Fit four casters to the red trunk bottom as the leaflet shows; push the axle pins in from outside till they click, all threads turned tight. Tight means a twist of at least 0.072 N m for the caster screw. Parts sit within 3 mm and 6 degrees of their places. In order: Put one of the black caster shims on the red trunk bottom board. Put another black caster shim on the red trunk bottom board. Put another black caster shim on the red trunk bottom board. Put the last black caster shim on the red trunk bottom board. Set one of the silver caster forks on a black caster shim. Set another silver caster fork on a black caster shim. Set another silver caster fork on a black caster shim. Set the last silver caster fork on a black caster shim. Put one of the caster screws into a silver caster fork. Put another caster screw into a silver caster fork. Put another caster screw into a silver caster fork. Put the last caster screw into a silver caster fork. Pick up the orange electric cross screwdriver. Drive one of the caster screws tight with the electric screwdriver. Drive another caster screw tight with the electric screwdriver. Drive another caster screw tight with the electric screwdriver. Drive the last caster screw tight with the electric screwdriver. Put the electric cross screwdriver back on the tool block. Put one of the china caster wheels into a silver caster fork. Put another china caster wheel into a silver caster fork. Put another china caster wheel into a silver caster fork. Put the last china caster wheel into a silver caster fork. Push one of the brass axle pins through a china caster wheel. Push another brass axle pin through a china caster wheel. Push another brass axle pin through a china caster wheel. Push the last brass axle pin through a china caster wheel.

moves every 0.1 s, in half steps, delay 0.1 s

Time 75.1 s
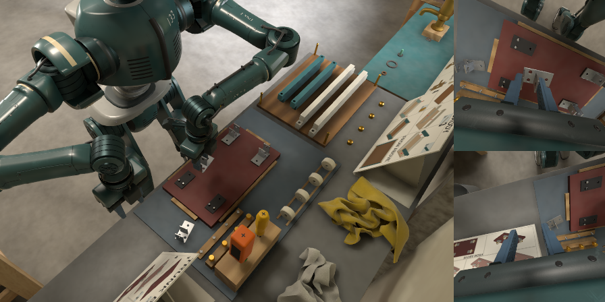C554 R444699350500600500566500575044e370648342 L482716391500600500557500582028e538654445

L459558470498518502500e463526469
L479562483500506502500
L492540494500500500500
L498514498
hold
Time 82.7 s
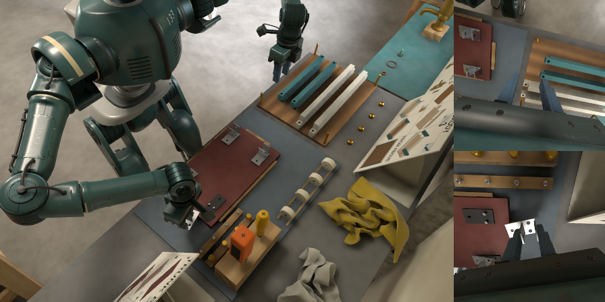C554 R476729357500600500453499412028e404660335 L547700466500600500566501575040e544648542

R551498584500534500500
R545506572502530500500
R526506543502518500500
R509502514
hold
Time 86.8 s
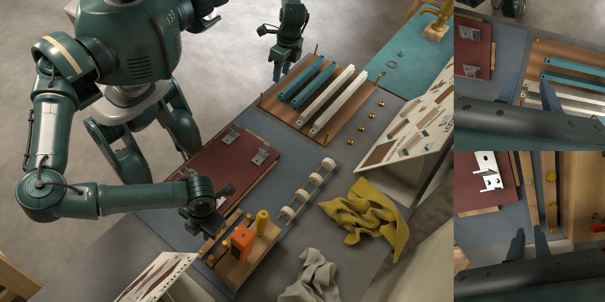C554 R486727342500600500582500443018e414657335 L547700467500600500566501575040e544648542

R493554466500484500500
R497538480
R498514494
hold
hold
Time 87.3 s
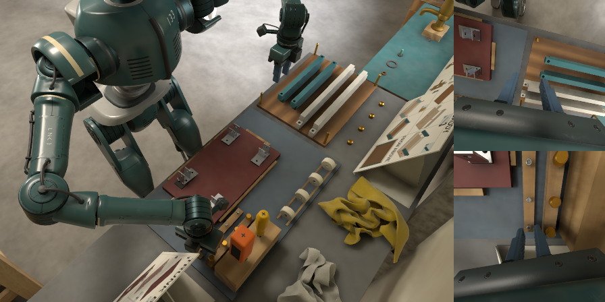C554 R485735337500600500588500453018e413661335 L547700467500600500566501575040e543648542

R500506500
R502514500
R502520502500498500500
R500520502
R498514500
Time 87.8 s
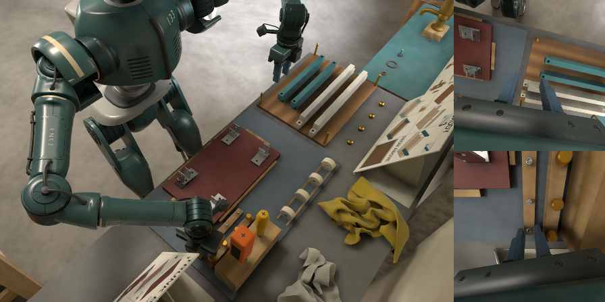C554 R485738337500600500588500453018e413662336 L547700467500600500566501575040e543648542

hold
hold
R500500500500500500482
hold
hold
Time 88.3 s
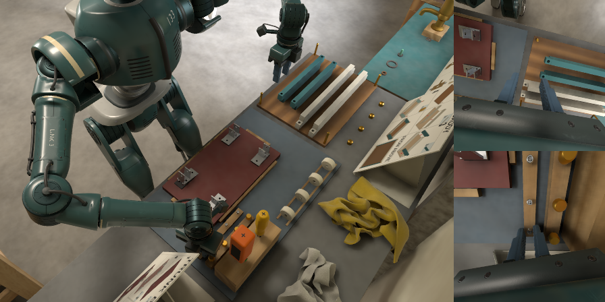C554 R484740337500600500588500453011e413663336 L547700467500600500566501575040e544648542

hold
hold
hold
R502482500
R502462502
R507440522
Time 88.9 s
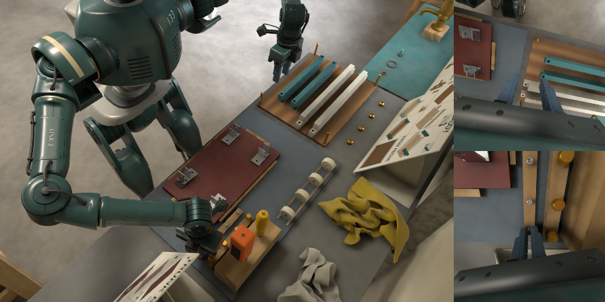C554 R485737337500600500588500453008e413662336 L547700466500600500566501575040e544648542

R512430547
R519434565500494502500e524470501
R525446579500488502500e536472503
R528468591500480500500
R530490599500472500500
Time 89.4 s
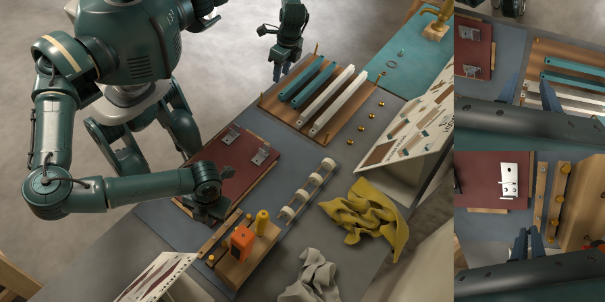C554 R490721353500600499591500459008e417655336 L547700467499600500566501575040e544648542

R530506595500472500500
R527522587502476500500
R518542561502486500500
R511552534500494500500
R505536516
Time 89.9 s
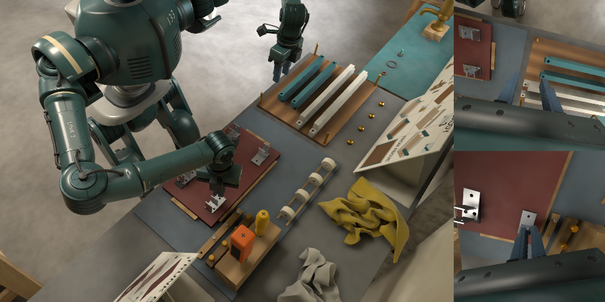C554 R497727374499600499598501478008e432658340 L547700467500600500566501575040e544648542

R502512504
hold
hold
R496470498 L465512465498500502503
R488440494500494500500 L429522431496500504500e541492434
R457438476500474500500 L415526417e550486408
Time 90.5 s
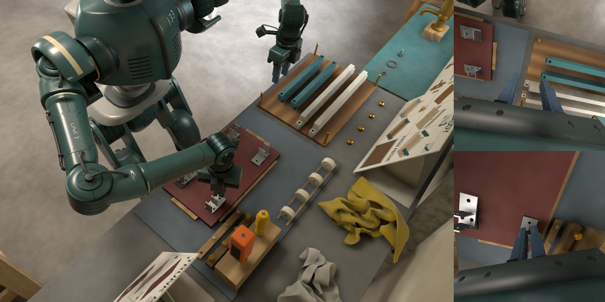C554 R497727375500600499598500479008e433659340 L544701464499600499566502575043e545648540

R423448461500456500500 L415528417496500504500
R408456454500448500500 L415526419496500504500
R404458452500444502500e389470482 L413526419494500506500
R402462450500444502500e384474491 L415526419494500506500
R402462450500444502500e382478501 L415526417496500504500
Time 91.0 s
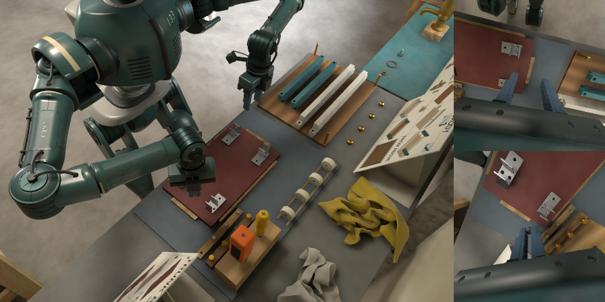C554 R478713366501600499599500517008e410651334 L520708441496600495566507575043e557647511

R402462452500444502500 L417526417496500504500
R402460452500444502500 L417526417494500506500
R402460452500444502500 L417526417494500506500
R410464454500448502500 L415526417494500504500e467518383
R443478472500468502500 L417526417494498504500
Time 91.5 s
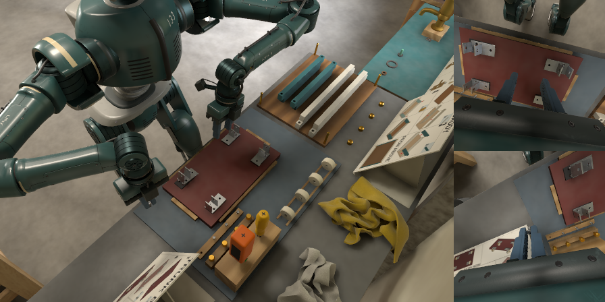C554 R451702353501600500576500565008e377648339 L497715418491599491566513574043e555652476

R480494491500488502500 L417526417494498504500
R500500498 L417528415494500506500
L423526421
L452514452496500502500
L485504483
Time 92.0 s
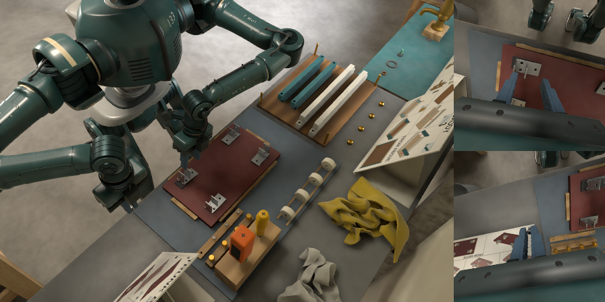C554 R444699350500600500566500575008e370649342 L474723396488598487565518574043e540659449

hold
hold
hold
hold
L500512496
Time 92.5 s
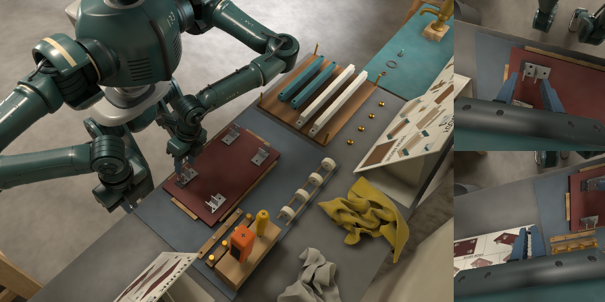C554 R444699350500600500566500575008e370649342 L472723394488598486565519574043e539660447

L498524494
L498526496
L498522498
L498522498
L498520498
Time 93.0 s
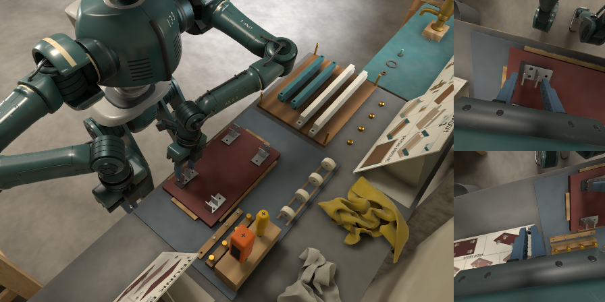C554 R444699350500600500566500575008e370649342 L472728393488598486565519574043e538663446

L498512500
hold
hold
L500500500500500502476
hold
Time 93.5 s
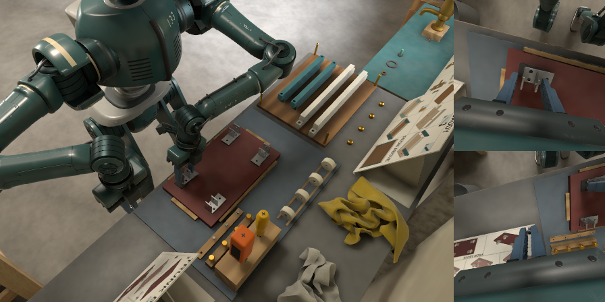C554 R444699350500600500566500575008e370649342 L471731393487598486565519574043e537665446

hold
hold
hold
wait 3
L500486500
L502476496502500496500
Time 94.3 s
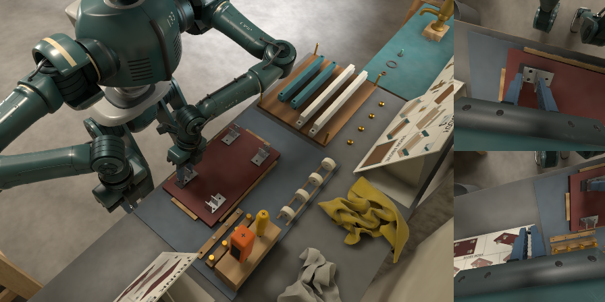C554 R444699350500600500566500575008e370649342 L471731393487598486565520574028e538665446

L509486472517500485500
L514500451527502477500
L509502462521502483500
L504500488506500492500
hold
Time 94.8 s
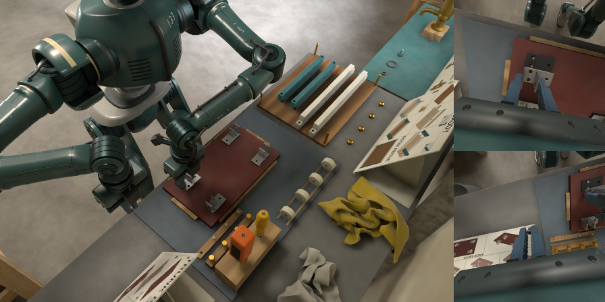C554 R444699349500600500566500575008e370649342 L473729386499600500567501575028e529661437

hold
L490500508
L481502515500500502500
L477504519
L479504519e498498498
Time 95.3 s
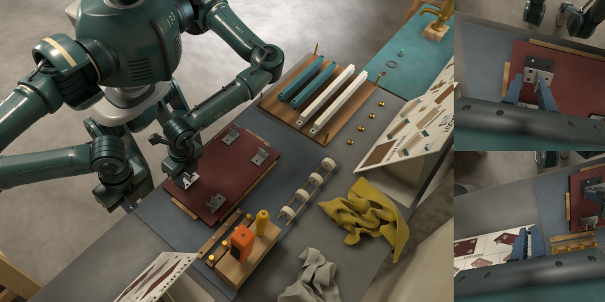C554 R444699350500600500566500575008e370649342 L472729387499600499566501575028e528661437

L488506512
L496506504
L500508502
L500510500
hold
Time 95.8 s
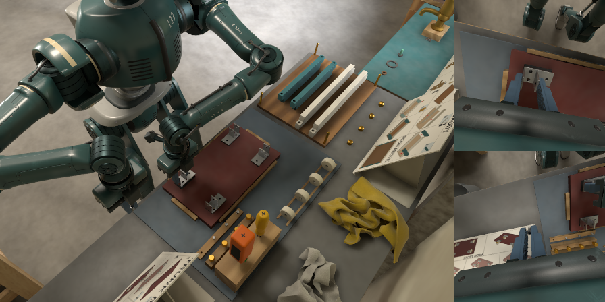C554 R444699350500600500566500575008e370649342 L469731390499600499566501575028e528661436

hold
hold
L500504500
L500508500500498500512
L500506500
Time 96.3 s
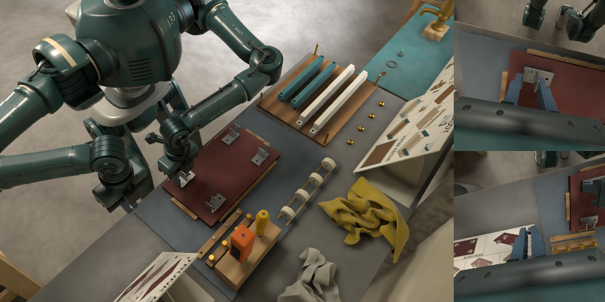C554 R444699350500600500566500575008e370649342 L469732390499600499566501575028e528662436

L500502500
hold
L500496500
L500474500
L504452504
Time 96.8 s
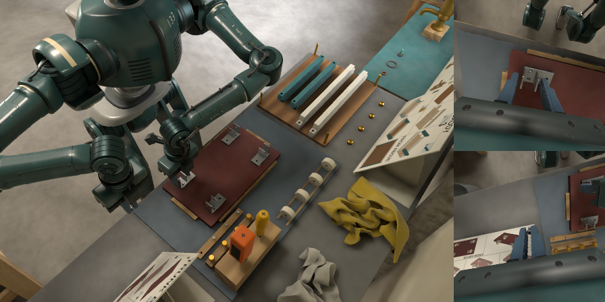C554 R444699350500600500566500575008e370649342 L469732390499600499566501575040e528662436

L525446527
R506502504500504500500 L550452550
R541512522500524500500 L567466569e567472567
R579524539500544500500 L577474577e573470583
R596530546500554500500 L581478579
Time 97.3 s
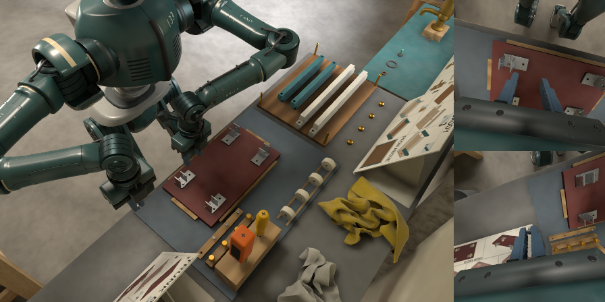C554 R450701353500600500575500566008e374649340 L480719402499600499566502575040e539655446

R598532550500556500500 L581478581
R596530550500556500500e621500485 L579476581
R598530550500558500500e620502495 L581476581
R598530548500556498500e618508507 L581478581
R596532548500556498500e610514514 L579480581
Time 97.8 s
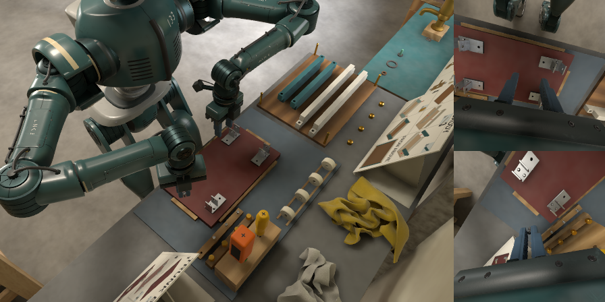C554 R477710366498600500598502519008e407649334 L503713424499600499566502575040e555649475

R596530548500556500500e609516522 L579476581
R590532546500552500500e601516530 L579476579
R557544528500534498500 L579478579500500500500
R520556509 L579478579
R502562498 L579476579
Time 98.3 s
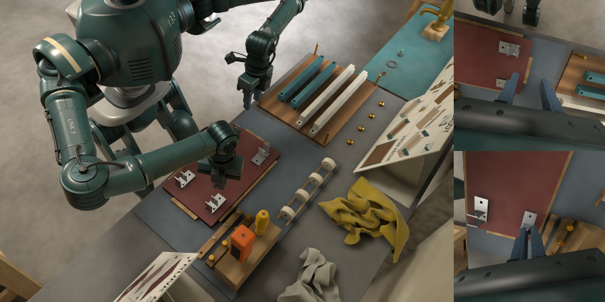C554 R497720376498600500598502478008e433654340 L525707446499600499566502575040e556647512

R500558498 L579476577500502498500
R500534500 L581478577
R500512500 L575478573
L546486546
hold
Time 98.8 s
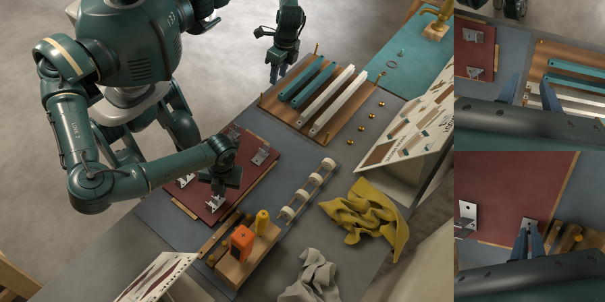C554 R497730376499600500598501478008e434659341 L546700467499600499566502575040e544649541

hold
hold
R500510502
R500520504502500500500
R500520502 L500500500
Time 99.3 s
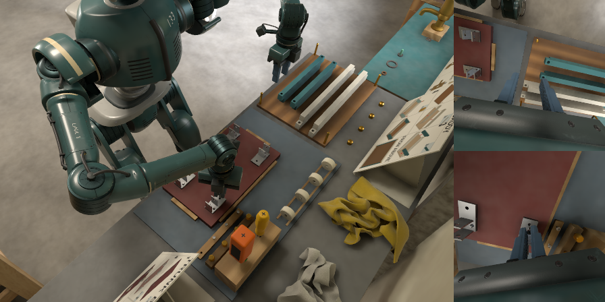C554 R497732376498600500598502478008e434660341 L546700467499600499566501575040e543650543

R502514500
R500514500
R500516500
R500510500
hold
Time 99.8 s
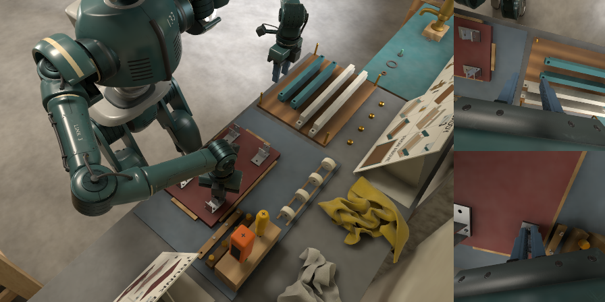C554 R497736376499600501598502478008e434663341 L546700467499600499566501575040e543650543

hold
R500500500500500500510
hold
hold
hold
R500496500
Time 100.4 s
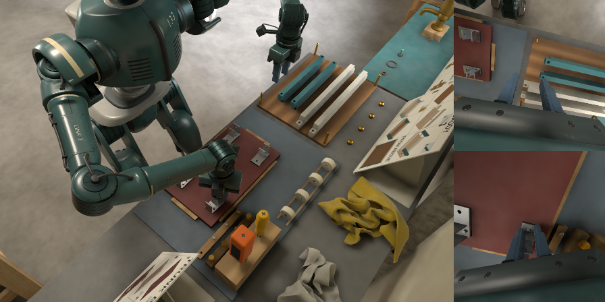C554 R497736376499600501598502478018e435663341 L546700467499600499566501575040e543650543

R500478500
R500458500
R500450500
R498452496500496500500
R497466472500480500500
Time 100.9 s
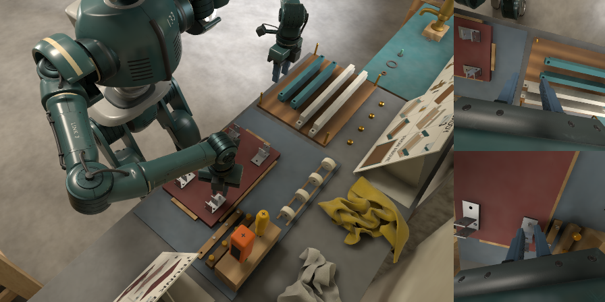C554 R497727376499600501598501479018e434659341 L546700467499600499566501575040e543650543

R494484446500460500500
R491502428500446498500
R489514420500440498500
R489524418498440500500
R491532420498444500500
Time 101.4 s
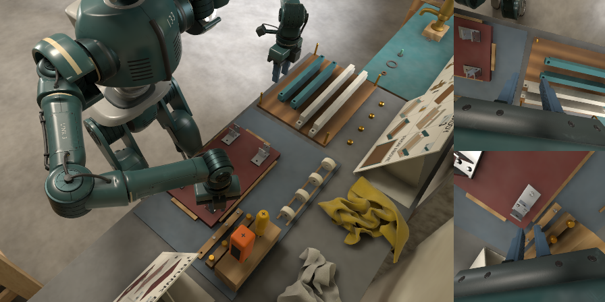C554 R495726359499600501598500522018e426657338 L546700467499600499566501575040e543650543

R493542436498462500500
R494548454500480500500
R497534478
hold
R500500500
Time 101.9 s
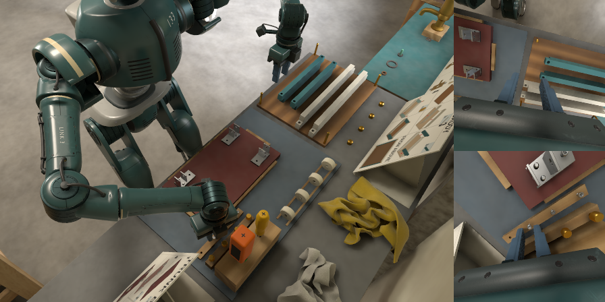C554 R493735346499600500589501545018e422661337 L546700467499600499566501575040e543650543

hold
R500500500
R500506502498500498500
R500514502
R500520500
R502520500
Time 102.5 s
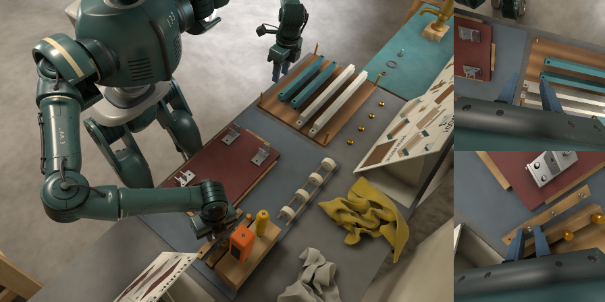C554 R493737346500600499589500545018e422662337 L546700467499600499566501575040e543650543

R502514502
hold
hold
R498500498500500500482
hold
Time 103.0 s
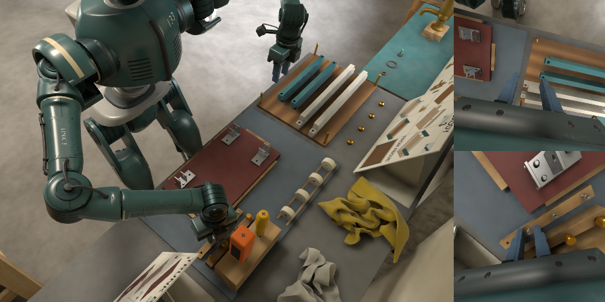C554 R493740346500600499589500545017e423663337 L546700467499600499566501575040e543650543

R500500500
hold
hold
hold
R500482500
R498462504
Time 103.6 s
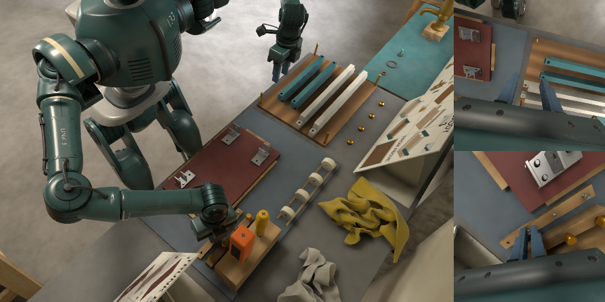C554 R493740346500600499589500545008e423663337 L546700467499600499566501575040e543650543

R491440524e488466494
R480426545500502500500e488458494
R471432565500510500500
R467448581500522502500
R462470595500536502500
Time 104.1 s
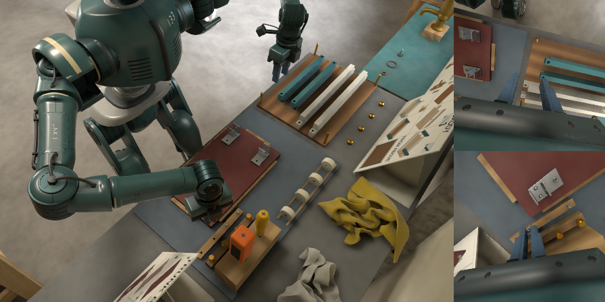C554 R490724356501600499591500542008e419655336 L546700467499600499566501575040e543650543

R458490602502546500500
R456498606502550500500
R458500604502550502500
R460508603502550502500
R462520593502546500500e541520514
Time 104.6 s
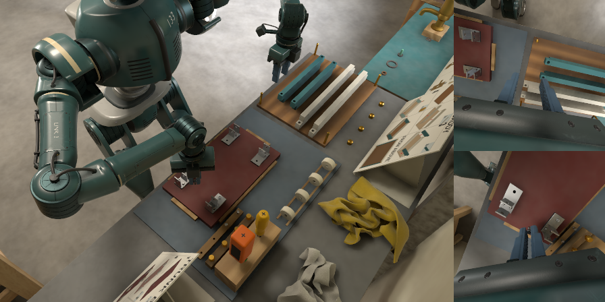C554 R479720383500600499600500502008e422655336 L546700467499600499566501575040e543649543

R478542553502530500500e528524511
R493556516502514500500
R500540500
hold
hold
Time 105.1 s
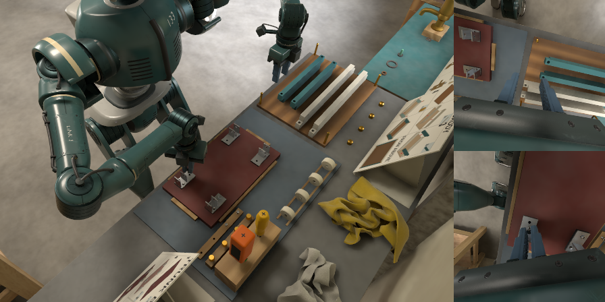C554 R474730396499600500598501478008e428661339 L546700467499600499566501575040e543649543

hold
R502510502
R502522504
R502522504
R502514500500502500500
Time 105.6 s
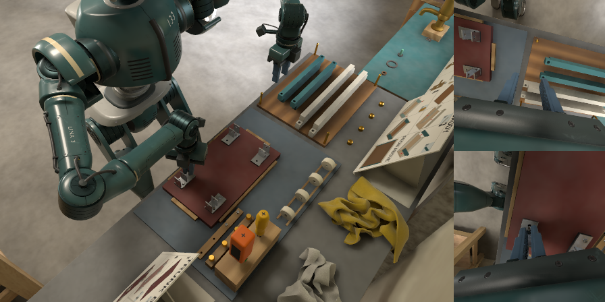C554 R474733396499600500598501479008e429663339 L546700467499600499566501575040e543649543

R500514500
R500516500
R498516500
R498514498
hold
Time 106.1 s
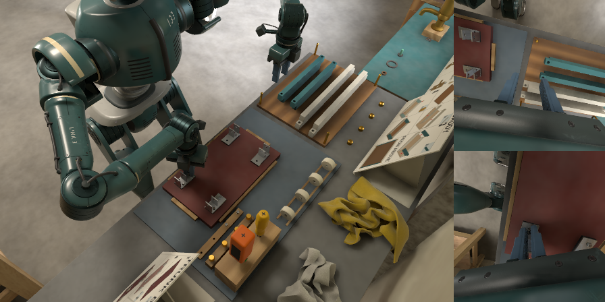C554 R474736396499600500598501478008e429665340 L546700467499600499566501575040e543649543

hold
R500494500
R500486500
R500480500
R500480500
R500480500
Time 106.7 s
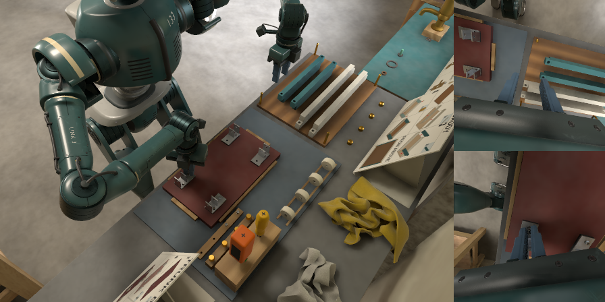C554 R474733396499600500598500478008e429664339 L546700467499600499566501575040e543649543

R500482498
hold
R500496500
hold
hold
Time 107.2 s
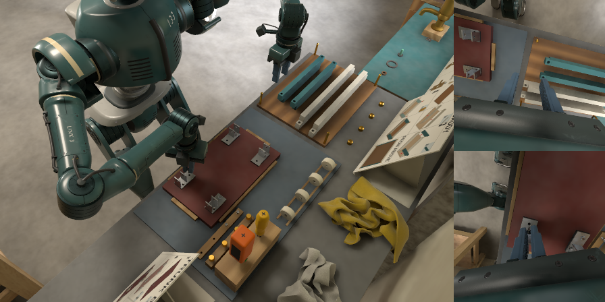C554 R474730396499600500597501478008e429662339 L546700467499600499566501575040e543649543

R500508500506498498500
R500514502510498496500
R500516500512500494500
R500514500510500496500
R500512500506500498500
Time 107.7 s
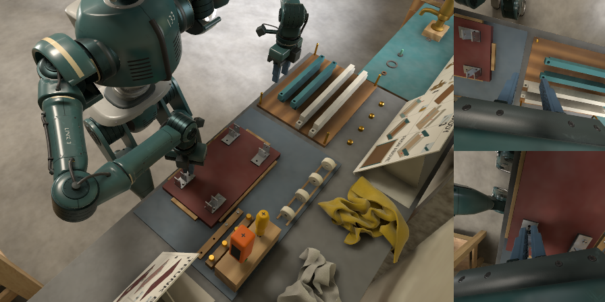C554 R474732396502600506598499478008e425664338 L546700467499600499566501575040e543649543

R502512502
R500516502
R500516500
R500510500
hold
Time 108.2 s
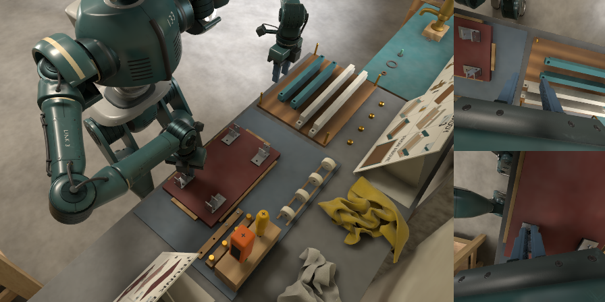C554 R474736396503600509598499478008e423666338 L546700467499600499566501575040e543649543

hold
R500500500500500500510
hold
hold
hold
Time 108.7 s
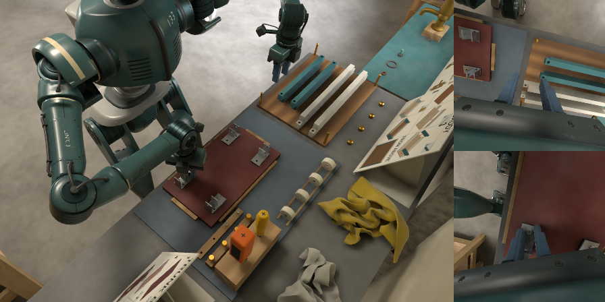C554 R474736397503600509598499478018e423666338 L546700467499600499566501575040e543649543

R500494500
R500464500
R504434494500496500500
R521440467498482500500
R540464440496466500500
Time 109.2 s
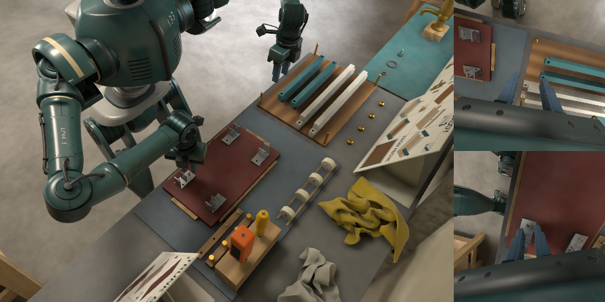C554 R475727395503600509598499482018e423662337 L546700467499600499566501575040e543649543

R557486418494456500500
R566496407492450500500
R568500405492446500500e522482505
R568504407492448500500
R561516414492456500500
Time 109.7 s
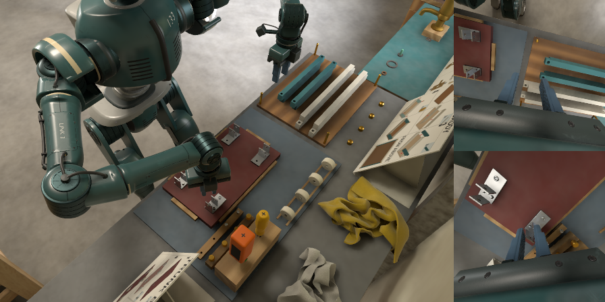C554 R491724371500600503597499526018e425656337 L546700467499600499566501575040e543650543

R551532428494466500500
R536550449496480500500
R523558467
R513540482
hold
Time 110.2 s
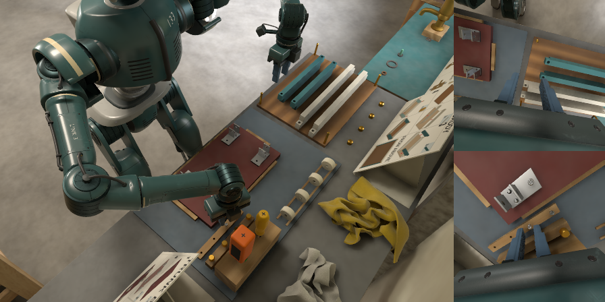C554 R502735356499600500589501545018e432660340 L546700467499600499566501575040e543650543

hold
hold
R498506502500500498500
R496514502
R496520502
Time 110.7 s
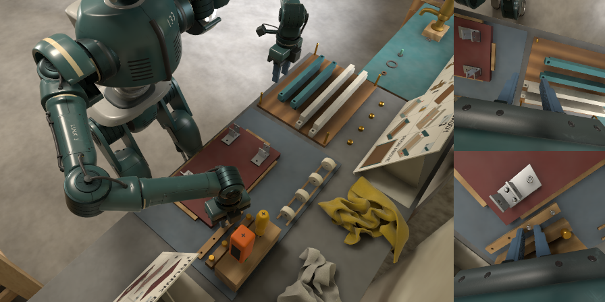C554 R502736356500600500589500545018e432661340 L546700467499600499566501575040e543650543

R500522500
R502514500
hold
hold
R500500500500500500482
hold
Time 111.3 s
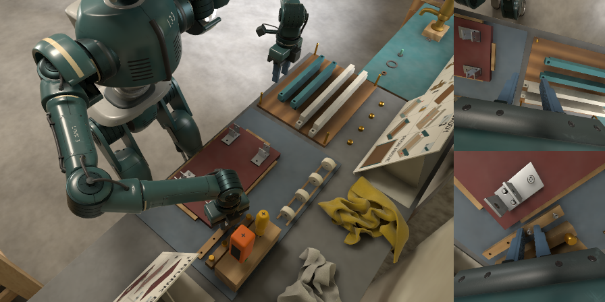C554 R502740356500600500589500545018e432663340 L546700467499600499566501575040e543650543

hold
hold
hold
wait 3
R500482500
R502466506500502500500
